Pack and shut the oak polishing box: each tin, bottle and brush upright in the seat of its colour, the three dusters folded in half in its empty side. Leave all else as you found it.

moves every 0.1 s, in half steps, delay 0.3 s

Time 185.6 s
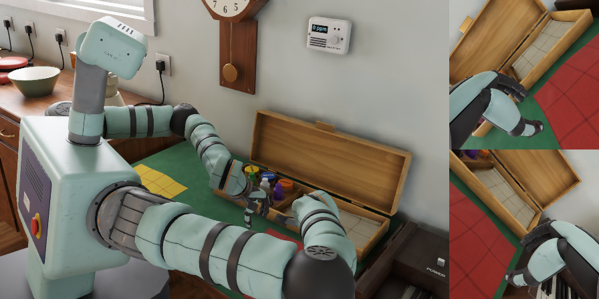C526 R552660443503600503565496576045t512511604i518568605m503568605e523595354 L514660476502600503435504425044t512489604i518432605m504432605e464611524

R482536481 L484534482
R484538485 L485538486
R490538490 L490538490
R491534495 L493534493499500501500
R494528497 L493528496
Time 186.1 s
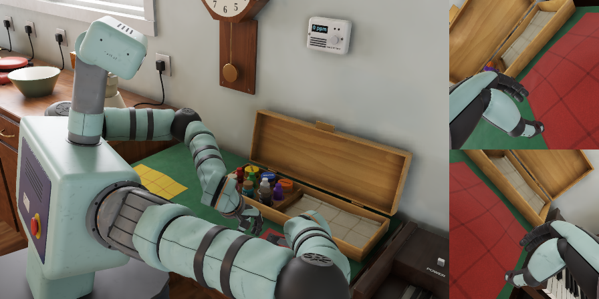C526 R547669436501600500565500576046t512511604i518569605m503569605e520595351 L509669469500600500434501424046t512490604i518431605m504432605e466613520

R494520497 L494520497
R496512499 L496512499
R499506499 L497506500
L497502500
R497498500
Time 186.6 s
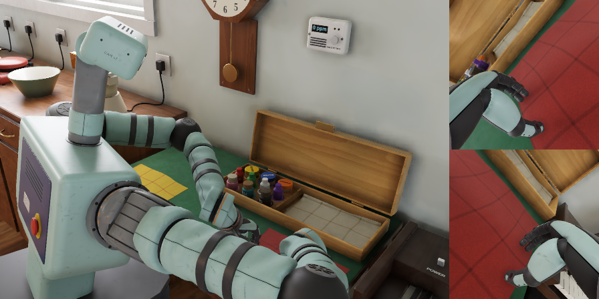C526 R545678435500600500565500576046t512511604i518569605m503569605e521600351 L508678468500600500435500424046t512490604i518431605m504432605e466619518

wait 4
L496498502
R497498500 L496500502
L497500500
L497502500
hold
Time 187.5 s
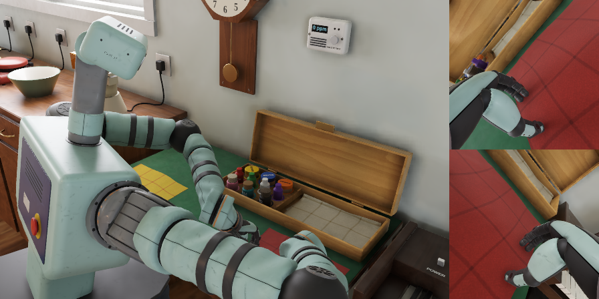C526 R546679435501600500565500576046t512511604i518569605m503569605e521601351 L508679468500600500434500424046t512490604i518431605m504431605e465620518

R499498501 Lm499500501
Rt500505500i500495500m500495500 Lt500495500i500505500m499504500
R497498500
Ri500495500m500495500 Li500505500m500505500
Rt500504500i500495500m500495500 Lt500495500i500505500
Rt500504500i500496500m500495500 Lm500504500
Ri500496500m500495500 L497500500t500495500i500504500m500504500
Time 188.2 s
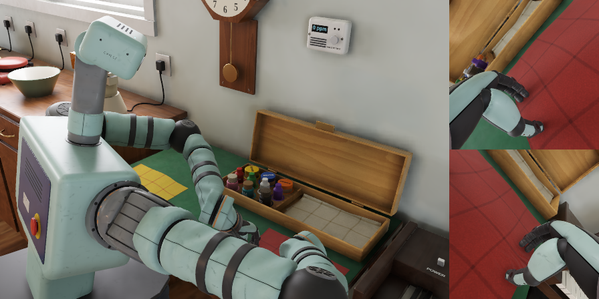C526 R546679435501600500565500576040t512513604i518565605m503566605e521601351 L508679468500600500434500425043t512489604i518434605m503433605e465620518

Rt500504500i500496500m500495500 Li500505500m500504500
Rt500504500i500496500m500495500 Lt500495500m500504500
Rt500504500i500496500m500495500 Lt500495500i500504500m500504500
Rt500505500i500496500m500495500 L499502501t500495500i500505500m500504501
Ri500496500m500495500 Lt500494500i500505500m500504501
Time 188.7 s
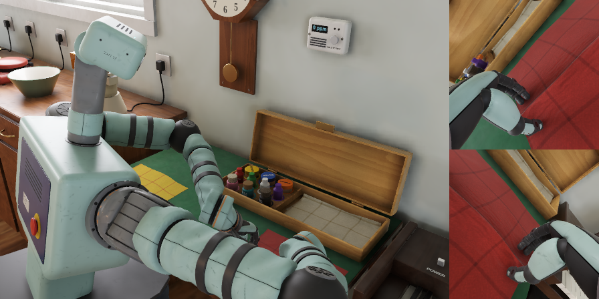C526 R545679434501600500565500576030t512517604i518559605m503560605e521601351 L508679468500600500434500424036t512487605i518439605m503438605e465620518

R499498501t500505500i500496500m500495500 Li500505500m500505500
Rt500505500i500496500m500495500 L497502500t501493500i500505500m500505500
Rt500505500i500496500m500495500 Lt501493500i500505500m500505500
Rt500506500i500496500m500494500 L497500500i500505500m500505500
Rt500506500i500496500m500494500 Lt501497499i500506500m500505500
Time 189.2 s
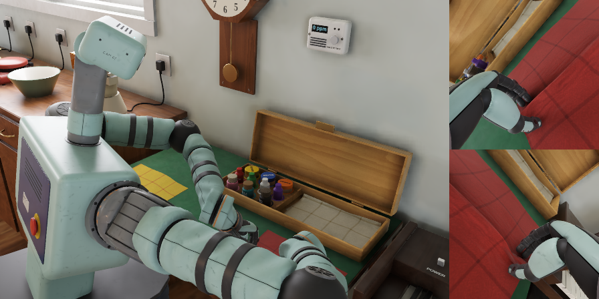C526 R545679434501600500565500576020t512521605i518553605m503553605e521601351 L508679468500600500434500424027t512483605i518444605m503442605e465620518

Rt500507499i500495500m500494499 Li500506500m500505500
Rt500507499i500495500m500494499 L499502501i500506500m500505500
Rt501507499i500495500m500494499 Li500507500m500506500
Ri500495500m500495500 Li500507499m500506500
Rt501502500i500494499m500494500 Li500503499m500506500
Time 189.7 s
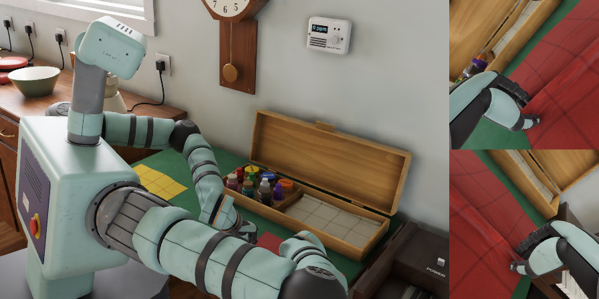C526 R545679435501600500565500576007t512527605i518548605m503546606e521601351 L508679468500600500434500424016t513479605i518451606m504449605e465620518

Ri500494498m500499499 L496500499m500506499
R497498500t501510497i499494498m501496498 Lt500498500i500502499m500501499
Rt502524491i498488494m501492495 Lt501486497i499510497m500503498
Rt504534483i497481489m501489493 Lt502474491i498517492m500506496
Rt505535481i497478488m501488493 L497500500t503468486i497521489m501509495
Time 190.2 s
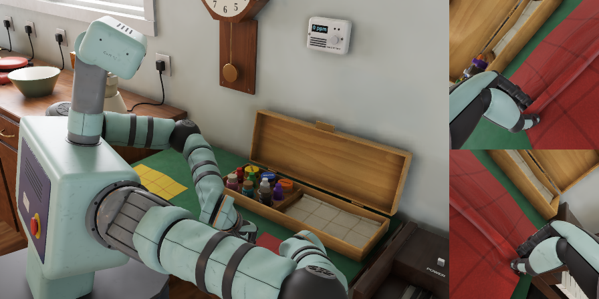C526 R546679435501600500565500576000t513528605i518541605m503541606e521601351 L508679468500600500435500424009t513478604i518457605m504457605e465620518

Rm502489494 Lt503471486i497520488m501509495
hold
Lt503471486i497521488
Rt505535481m501488493 Li496522487m500508496
hold
